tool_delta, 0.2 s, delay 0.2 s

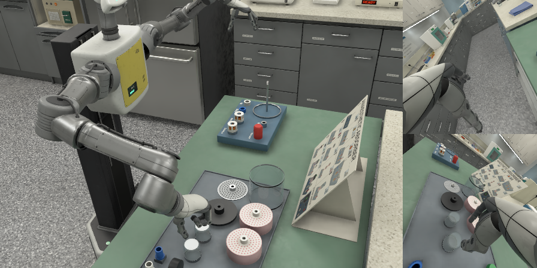R -73 834 769, 2 100 0, 81 -1 59, 31, tips 13 18 134, 16 83 136, 7 47 80, -11 44 71. L 153 679 1889, -1 100 0, -100 -1 -5, 104, tips 9 10 133, 25 -112 135, 7 -113 135, -11 -113 131. Base. Camera 954, -4 56 83, 100 7 0

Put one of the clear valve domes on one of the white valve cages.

R493486527501501489501t500500500i500500500m500500500r500500500 L500500500500500500500 B500500500
